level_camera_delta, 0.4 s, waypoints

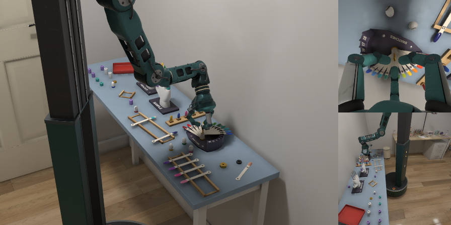R 135 1020 1625, 0 100 0, -37 0 93, 20, tips 0 -18 136, 16 9 136, -16 9 137. Base. Camera 1870, 0 50 86, 100 1 0

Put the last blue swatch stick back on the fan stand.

R403487489500458500501t500501500i500500500m499500500 B500500500
